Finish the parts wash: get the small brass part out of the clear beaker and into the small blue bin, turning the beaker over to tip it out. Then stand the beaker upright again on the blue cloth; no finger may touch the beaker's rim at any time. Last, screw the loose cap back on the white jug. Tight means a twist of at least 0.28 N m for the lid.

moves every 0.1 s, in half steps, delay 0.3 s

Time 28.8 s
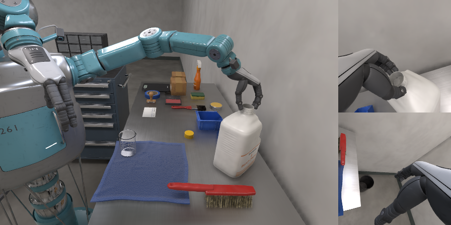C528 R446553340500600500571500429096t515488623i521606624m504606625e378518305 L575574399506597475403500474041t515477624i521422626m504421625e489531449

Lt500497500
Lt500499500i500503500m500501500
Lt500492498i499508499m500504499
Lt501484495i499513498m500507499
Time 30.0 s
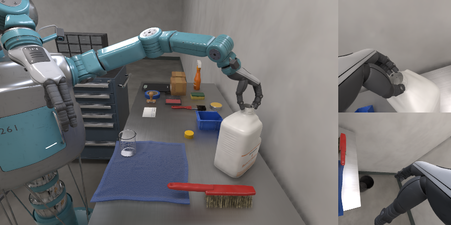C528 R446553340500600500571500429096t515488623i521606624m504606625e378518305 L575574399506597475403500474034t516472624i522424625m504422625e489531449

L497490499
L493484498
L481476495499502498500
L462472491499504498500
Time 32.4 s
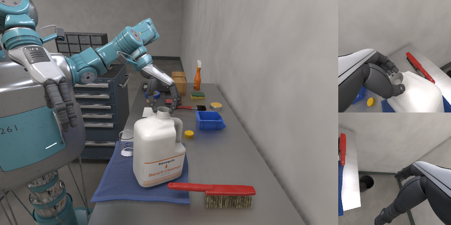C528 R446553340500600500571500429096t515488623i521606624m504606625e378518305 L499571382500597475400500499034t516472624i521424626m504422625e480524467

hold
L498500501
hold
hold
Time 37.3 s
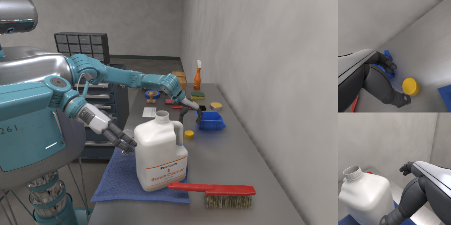C528 R474584368564567538551500414096t515468610i521626610m504626612e395545309 L533621446500600500403500474070t515495624i522410626m504410625e460585494

R542536520e521540532 L500548500i500503500
R538536519e519550531 L502544499t500497500i499500500m500501500
R531532518 L502538499t500491500i499503500m500503500
R520522513 L500526500t500499500i500499500m500501500e500498500
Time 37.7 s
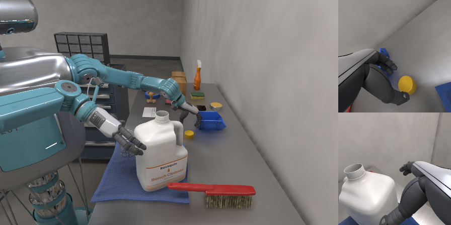C528 R481589370564567538551500414096t515468610i521626610m504626612e399552313 L533627446500600500403500474061t516491624i521414626m504415626e459587494

R514514507 L500518500t500503500i500501500
R508508503 L500508500m500499500
R503504501 Lt500503500
hold
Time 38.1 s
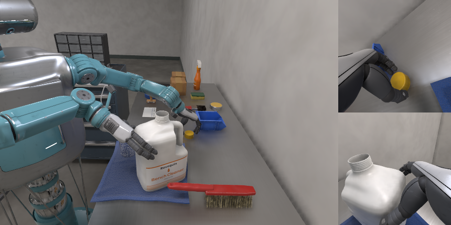C528 R488595373564568537551500414096t515468610i521626610m504626612e402559319 L533635446500600500403500474054t516485624i521416626m504417626e459588494

hold
Rt500505504i500495504m500495504 Lt500495500i500504500m500505500
hold
Rt500504503i500495504m500495504 Lt500495500m500505500
R500498500i500495504m500495504 Lt500496500i500505500m500505500
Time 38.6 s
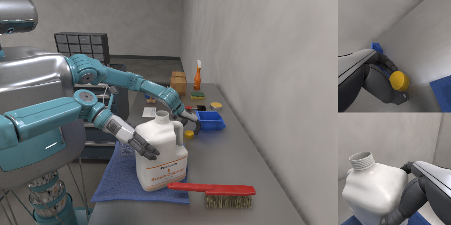C528 R489596374564567537551500414096t515468610i521626611m504626612e402560320 L533636446500600500403500474059t515490624i521416626m504417626e459588494

Rt500501501i500495504m500495504 Lt500496500i500505500m500505500
Rt500501501i500495504m500495504 Lt500496500i500505500m500506500
Rt500502501i500494503m500495503 Lt500501500i500506500m500502500
Rt500503502i500493504m500494503 Li500506500m500500499
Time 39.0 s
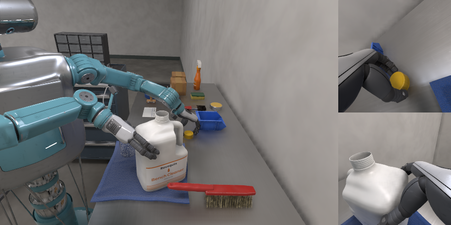C528 R489596374564567537551500414096t515472614i521619616m504620617e402560319 L533636446500600500403500474047t516484624i521421626m504423626e459588494

Rt500504502i500494503m500494503 Li500504500
Rt500504503i500498502m500495503 Lt500493499i500503499m500503499
R500502500502500499500t500505503i500502499m500496503 Lt501486498i500505498m500505499
Rm500496502 Lt501482497i500508498m500506499
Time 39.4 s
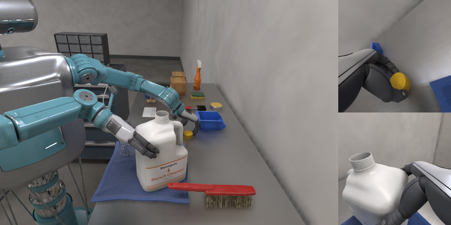C528 R489596374564567537551500414096t515475616i521612620m504613621e402560319 L533636446500600500403500474044t515486624i521427626m504425625e459588494

Rt501500500m500495502 Lt501484498
R500500500t500498499m500495501 Li500509498m500506499
Rt500504501i500497501m500499500
Rt500510504i500493503m500498500
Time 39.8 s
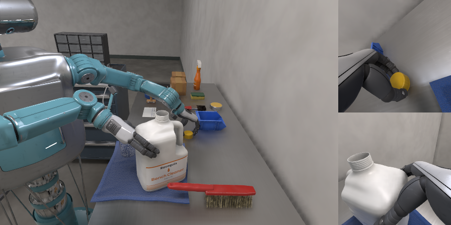C528 R489596374564567538551500414096t515480619i521613620m504608624e402560319 L533636446500600500403500474041t516483624i521427625m504426625e459588494

Rt500515505i500490504m500496501
Rt500513504i500491503m500493501
Rt500513503m500492501
Rt500513503
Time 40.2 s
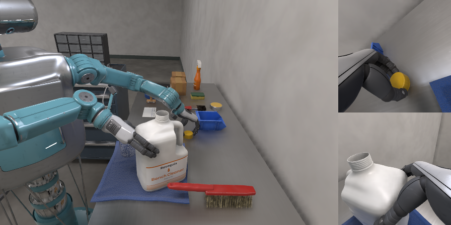C528 R488596374564567538551500414096t515482620i521610622m504607625e402560319 L533636446500600500403500474041t516483624i521427625m504427625e459588494

Rt499512503
Rm500491501
hold
hold
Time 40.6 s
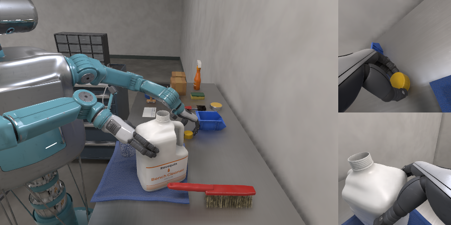C528 R488596374564567538551501414096t516485621i521609622m504607625e402560319 L533636446500600500403500474041t516483624i521427625m504427625e459588494

L500494500
L500484500
Rt498510502 L499470498
L497452493500502500500
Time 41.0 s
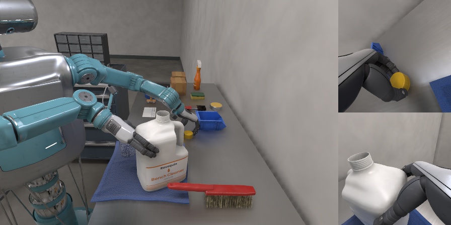C528 R488596374564567538551501414096t516484621i521608622m504607625e402560319 L533636446500600500403500474041t516483624i521427625m504427625e459588494

L494436485501504502500
L490422474500506500500
L483414464500508500500
L478412455500512500500
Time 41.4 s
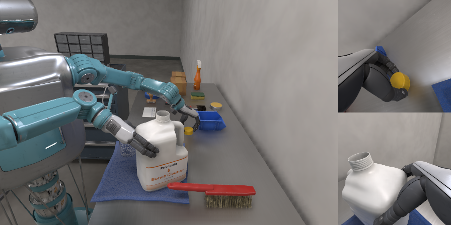C528 R488596374564567538551501414096t516484621i521609622m504607625e402560319 L533628445500600500403500475041t516483624i521428625m504427625e459587494

L476414449501514502500e537454490
L474414446500514500500e539444489
Rt497509502m501490502 L474412446500514500500
L474412446500514500500
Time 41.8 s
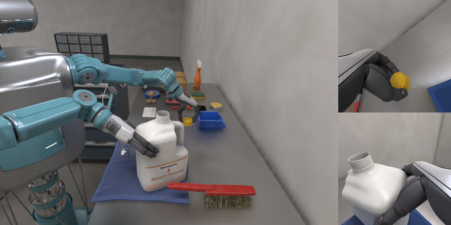C528 R488596374564567538551501414096t516484621i521609622m504607625e402560319 L529611437500600500402500482041t516483624i521428625m504427625e464582492

L474412446501514502500
L474414446501514502500
L474414446500514500500
L474414446498514501500
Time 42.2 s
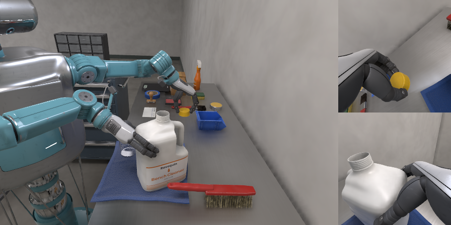C528 R488596374564567538551501414096t516484621i521608622m504607625e402560319 L523592426501600500400501492041t516483624i521428625m504427625e472570489

L473416444498514501500
L472424440498514501500
L469436433500514500500
L464448424500514500500e504420451
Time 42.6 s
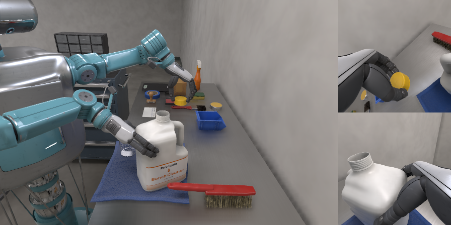C528 R488596374564567538551501414096t515484621i521608622m504607625e402560319 L517574415500600500400500502041t516483624i521428625m504427625e477550484

L459460417500514500500
L458470411498514501500
L460476415498514501500
L463482422498512501500
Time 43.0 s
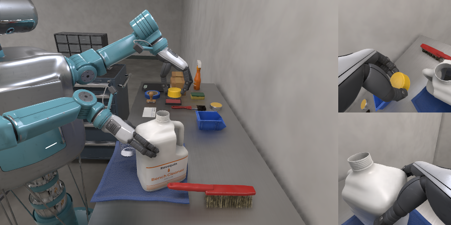C528 R488596374564567538551501414096t515484621i521608622m504607625e402560319 L510561400500600501401500512041t516483624i521428625m504427625e478531476

L470486441498510501500
L479490459
L489494477500504500500
hold
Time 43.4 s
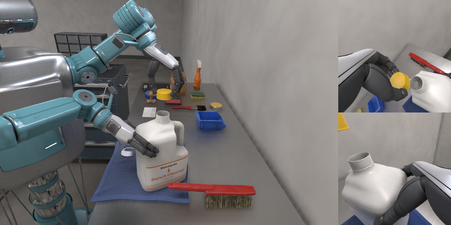C528 R488596374564567538551501414096t515484621i521608622m504607625e402560319 L501556383500600500402500521041t516483624i521428625m504427625e477517463

hold
hold
Li499508499m501507498
L502500499
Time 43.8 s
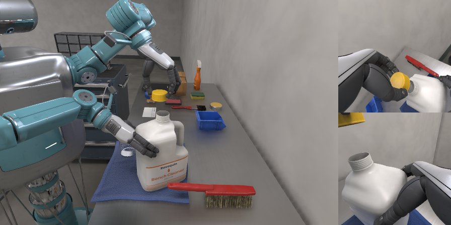C528 R488596374564567538551501414096t515484621i521608622m504607625e402560319 L499555379500600500403500524041t516483624i521428625m504427625e477513458

L503500501
hold
hold
hold
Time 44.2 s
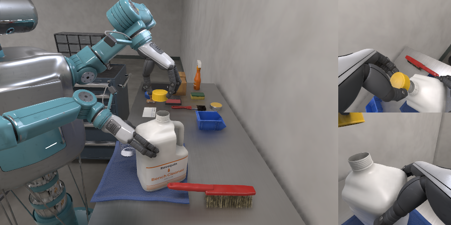C528 R488596374564567538551501414096t515484621i521608622m504607625e402560319 L499555379500600500403500524041t516483624i521427625m505427625e477513458

L503508501
L504518500
L507530502
L510538503
L510542503e514522503
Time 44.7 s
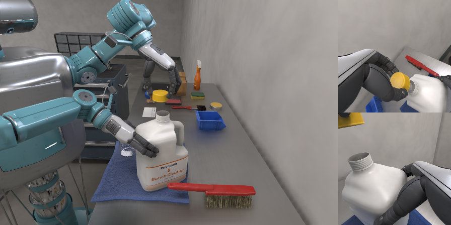C528 R488596374564567538551501414096t515484621i521608622m504607625e402560319 L499556379500600500403500524041t516483624i521427626m505427625e477514458

L507544502
L504536500
L502526499
L500514500
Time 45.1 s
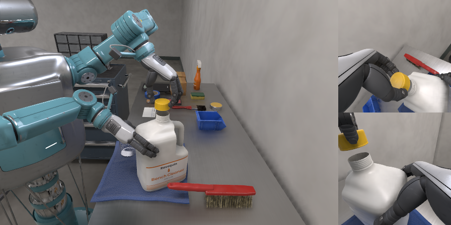C528 R488596374564567538551501414096t515484621i521608622m504607625e402560319 L501564379500600500403500523041t516483624i521427626m505427625e479517459

L500508500
L500504500
hold
hold
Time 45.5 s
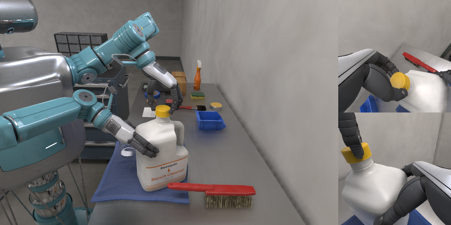C528 R488596374564567538551501414096t515484621i521608622m504607625e402560319 L501569379500600500403500524041t516483624i521427626m505427625e480519459

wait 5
L500508500
L500514500
L500516500
L502514499500504500500
Rt498509502i500492503 L502510499500528500500
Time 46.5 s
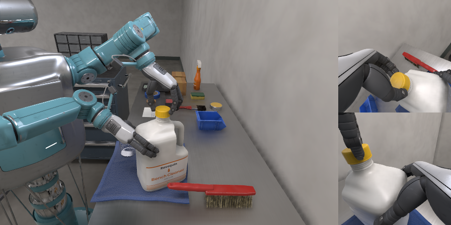C528 R488596374564567538551501414096t515484621i521608622m504607625e402560319 L501570379500600500403500524041t516483624i521427626m505427625e480519459

L500506500500554500500
L498504501501578502500
L498504501501592502500
L498504501498600501500
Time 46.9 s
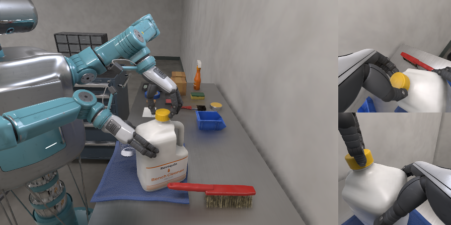C528 R488596374564567538551501414096t515484621i521609622m504607625e402560319 L501572379500600500405500531041t516483624i521428625m505427625e481521461

L498504501498600501500e505556530
L499504503500600500500
L499504503501600502500
L499504503501602502500
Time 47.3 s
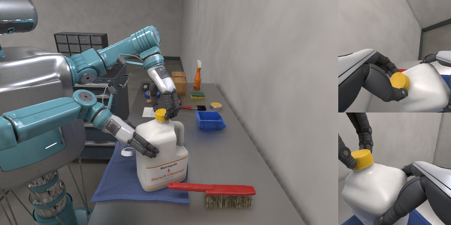C528 R488596374564567538551501414096t515484621i521609622m504607625e402560319 L501572379500600500440500580041t516483624i521428625m505427625e481532471

L501504502500602500500
L501504502500600500500
L501504502500600500500e526492430
L501504502500602500500
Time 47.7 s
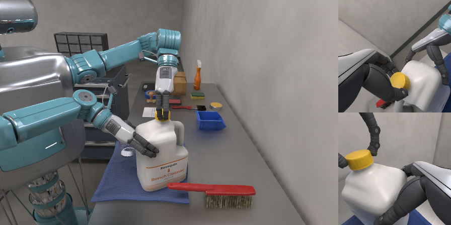C528 R488596374564567538551501414096t515484621i521609622m504607625e402560319 L500572380500600500497500600041t517483624i521428625m505427625e484537470

L501504502501600502500
L502504499503588501500
L502504499502574499500
L500504500500544500500
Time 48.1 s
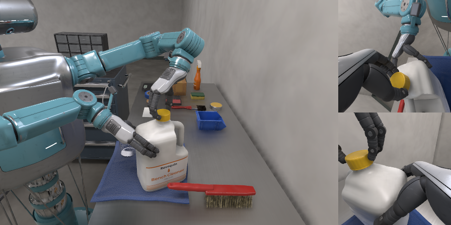C528 R488596374564567538551501414096t515484621i522609622m504607625e402560319 L500573380501600499570500571040t517483624i521428625m505427625e488535457

L500504500500518500500t498485497
hold
hold
hold
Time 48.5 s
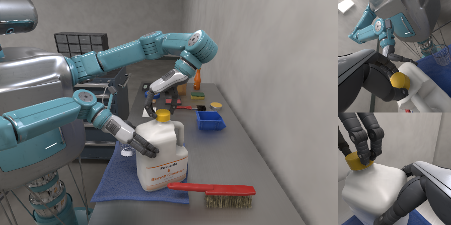C528 R488596374564567538551501414096t516484621i521609622m504607625e402560319 L501573380500600500596500529040t517483624i521428625m505427625e490533443

L504502499t499493499i500504499m500503499
L506498498502498499500t501500500i500500501m500501500
L504500499502482499500t500501500i500499500m500499500
L502500499503462501500t500502500i500499500m500498500
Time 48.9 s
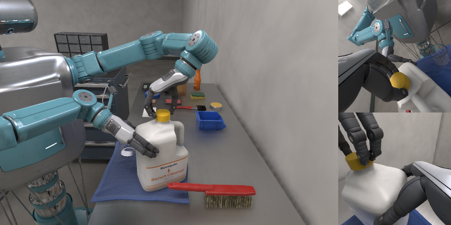C528 R488596374564567538551501414096t515484621i521609622m504607625e402560319 L500573380500600500596500527040t517483624i521428625m505427625e490533443

L503500501503446503500t500502500i500498499m500498500
L502500499503436503500t500502500i500498500m500497500
L502500499505434502500t499505500i500491500m500493500
L500500500503432503500t499503500
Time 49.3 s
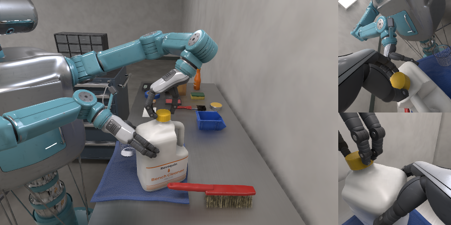C528 R488596374564567538551501414096t516484621i522609622m504607625e402560319 L501573380500600501592500539044t517485624i521426626m504426625e490533446

L500500500501432504500t499502500i500495500
L500500500502432506500t499500500
L500500500502434506500
L502500499502434506500e487516544
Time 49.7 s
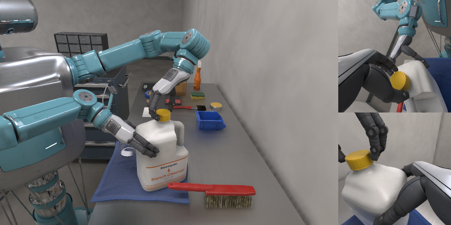C528 R488596374564567538551501414096t516484621i522609622m504607625e402560319 L501573380497600504569499572053t517488624i521420626m504421625e488534456

L500500500500432506500
L501500502500432506500
L501500502498432505500
L500500500498432505500
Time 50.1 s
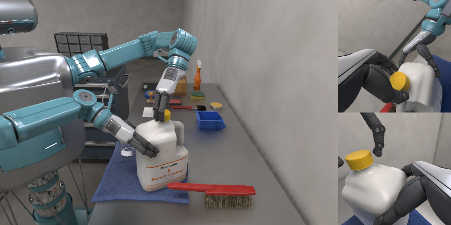C528 R488596374564567538551501414096t516484621i522609622m504607625e402560319 L501573380492600503527500596056t516489624i521417626m504418625e485536466

L500500500498432505500
L500500500498432505500
L501500502498432505500
L501500502496432506500
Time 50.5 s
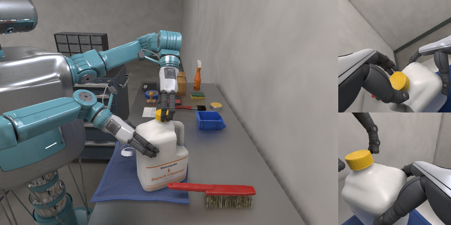C528 R488596374564567538551501414096t516484621i522609622m504607625e402560319 L501573380488599496472500596056t516489624i521417626m504418625e482538474

L501500502495432504500e499484492
L500500500495432504500
L500500500495432504500
L500500500494432502500
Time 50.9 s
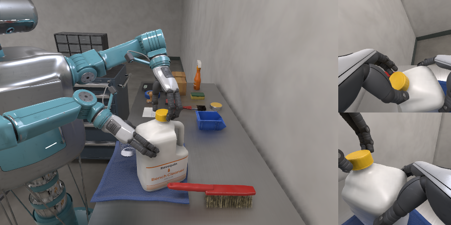C528 R488596374564567538551501414096t516484621i522609622m504607625e402560319 L501573380488599489431500572056t516489624i521417626m504418625e481536475

L498500501494432502500
L498502501494432502500
L498502501496432500500e499450442
L497502499496432500500
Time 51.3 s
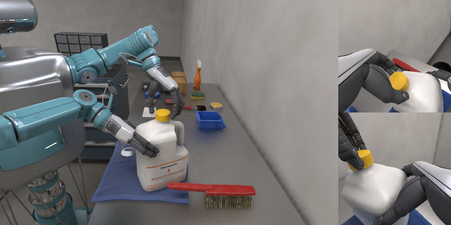C528 R488596374564567538551501414096t516484621i522609622m504607625e402560319 L501573380494598481405500531056t516489624i521417626m504418625e480529471

L497500499496440500500
L500500500496450500500
L500500500497470499500
hold
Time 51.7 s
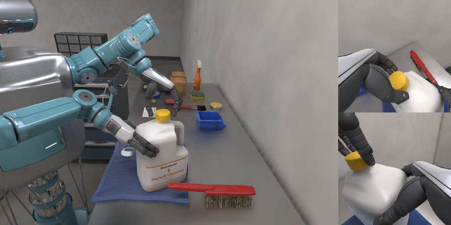C528 R488596374564567538551501414096t516484621i522609622m505607625e402560319 L501573380504597477402500483056t516489624i521417626m504418625e480519460

hold
hold
Rt497515503i500486504m500487502 Lt499495500i500505500m500505501
Rt496517503i500485504m500486501
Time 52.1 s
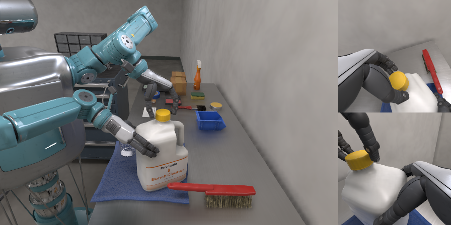C528 R488596374564567538551501414096t516484621i522609622m505607625e402560319 L501573380511597476408500460056t516489624i521417626m504418625e479514453

Rt496518503 Lt500495500i500505500m500505500
Lt500496500i500505500m500506500
Rt497518503 Lt500496500i500506500m500503500
Lt500496500i500506500m499500500
Li500503499m500502499
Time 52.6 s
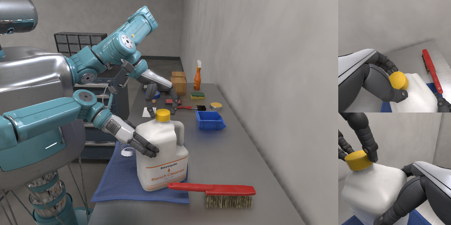C528 R488596374564567538551501414096t515484621i522607622m504606625e402560319 L501573380510597476408500460047t515485624i521422626m504422626e479514453

Lt501488498i499508498m500506498
Lt502479496i499514497m500509498
Lt502477495i499515497m500509498
Lt502476494i499517496m500510497
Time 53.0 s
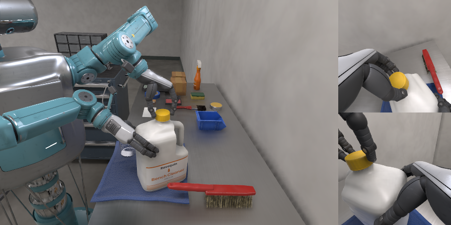C528 R488596374564567538551501414096t515484621i522607622m504607625e402560319 L501573380510597476408500460043t515483625i522425626m504424626e479514453

hold
L500502500
Rt499517504i499487504m501486502 Lm501510498
L500504500500508500500
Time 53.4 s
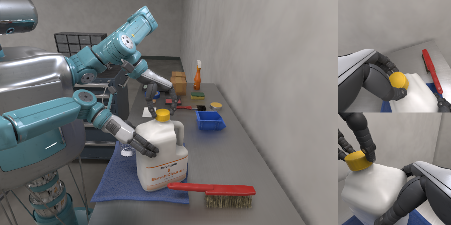C528 R488596374564567538551501414096t515484621i522607622m504606625e402560319 L501573380510597476408500460040t515481624i521426625m504425625e479514453

L501504502500526500500
L501504502500542500500t501479495i499515497m501509498
L503504501500554500500t501477494i499516496
L503504501501560502500t500477494e509560565
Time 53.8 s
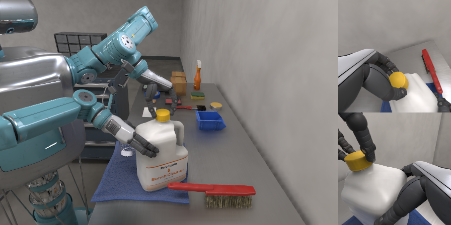C528 R488596373564567538551501414096t515483621i521607623m505606626e402560319 L501573380510597476407500462040t515481624i521426625m504425625e479514453

L503504501501562502500m501509498
L504504500498562501500
L504504499498562501500
L502504499500562500500
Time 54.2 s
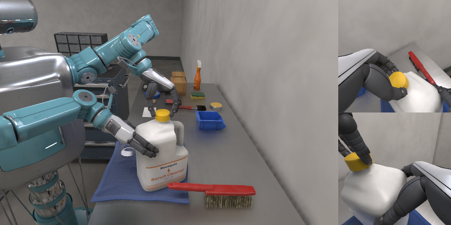C528 R488596373564567538550500414096t515483621i521607623m505605626e402560319 L501573380501597475400500496040t516481624i521426625m504426625e480523465

L503504501500562500500
L504504500500562500500
L504504499500562500500
L504504499501562502500
